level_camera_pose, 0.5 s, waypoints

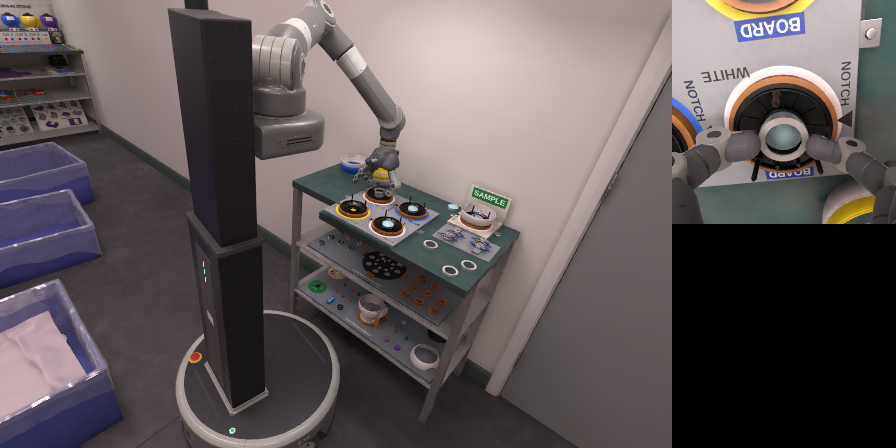R 227 633 1287, 0 100 0, -63 0 78, 38, tips 0 -32 158, 30 111 167, 0 29 160, -30 111 167. Base. Camera 674, 5 53 85, 100 -9 0
R557658572500600500437500578038t500500500i500500500m500500500r500500500 B500500500

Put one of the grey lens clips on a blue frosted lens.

R557661572500600500437500578023t500502499m500498499r500501499
